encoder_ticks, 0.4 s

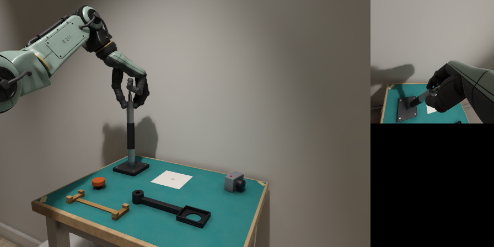R joints -12 21 101 -26 -95 40, 672 52 231, 0 1 -100, 81 -58 0, 14, tips 19 39 148, 31 73 150, 8 72 149, -14 51 67. Torso joints 743. Camera 36 -457 347, 88 42 -22, 44 -90 3
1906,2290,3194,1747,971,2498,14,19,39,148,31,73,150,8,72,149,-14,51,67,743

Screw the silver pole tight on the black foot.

1855,2389,3029,1596,803,2871,15,19,38,148,31,74,150,8,73,149,-14,52,67,743
